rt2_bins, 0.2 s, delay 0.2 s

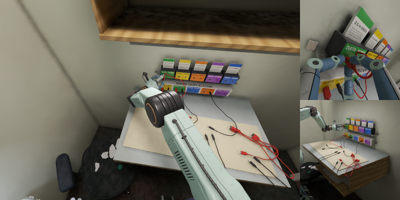R 698 225 1020, 80 -59 6, -60 -80 4, 12, tips 0 -20 145, 10 2 144, -11 2 143. Base. Head 8 50. Camera 44 221 1554, 64 9 -76, 14 -99 0

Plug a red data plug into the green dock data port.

0 129 128 128 141 128 136 237 128 127 129 128 128 128 128 128 128 128 128 128 128 128
